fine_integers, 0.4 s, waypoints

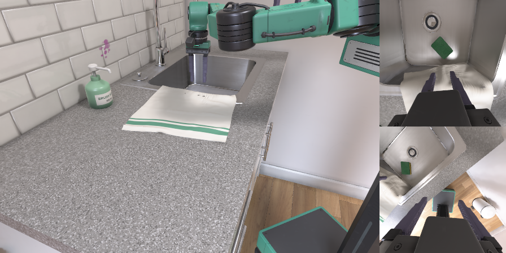R 447 54 1150, 0 0 -100, 0 -100 0, 80. L 476 392 942, 0 0 -100, -60 -80 0, 36. Camera -337 748 1284, 79 -31 -53, -37 -93 -2
44745,5369,114987,31391,13,-34,8000,47564,39187,94244,29745,-9957,-14,3634

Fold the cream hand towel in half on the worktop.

44716,5352,114993,31403,13,-13,8000,44561,41284,97070,30507,-7256,5,3634
